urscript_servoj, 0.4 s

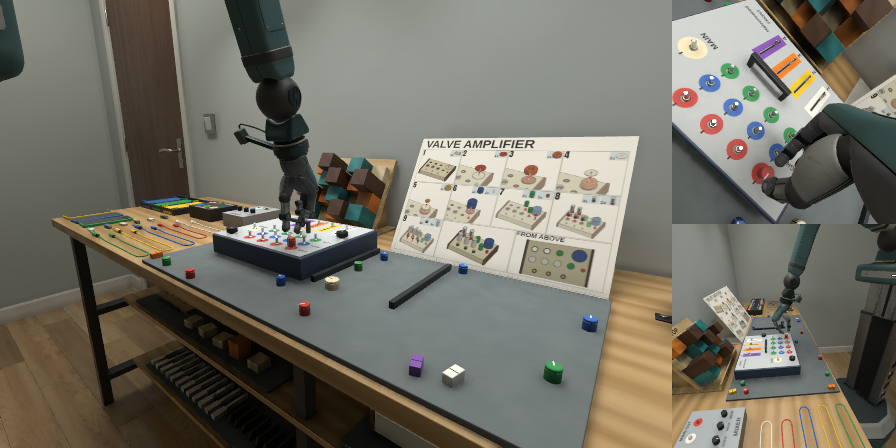R joints 21 56 104 2 0, 527 -163 103, -31 12 -94, 88 -34 -33, 8, tips 15 31 124, 15 63 126, 7 44 74. Torso joints 818. Base. Camera -104 -406 266, 94 23 -23, 24 -97 -1
servoj([0.3666, 0.9819, 1.8180, 0.0368, 0.0039])
rq_move(235)
set_thumb([0.015, 0.031, 0.124])
set_index([0.015, 0.063, 0.126])
set_middle([0.007, 0.044, 0.074])
set_torso([0.818])
set_base([0.000, 0.000, 0.0000])

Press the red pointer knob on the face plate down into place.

servoj([0.3671, 0.9733, 1.9804, -0.3391, 0.0021])
rq_move(255)
set_thumb([0.015, 0.037, 0.124])
set_index([0.017, 0.053, 0.126])
set_middle([0.007, 0.044, 0.073])
set_base([0.000, 0.000, 0.0003])
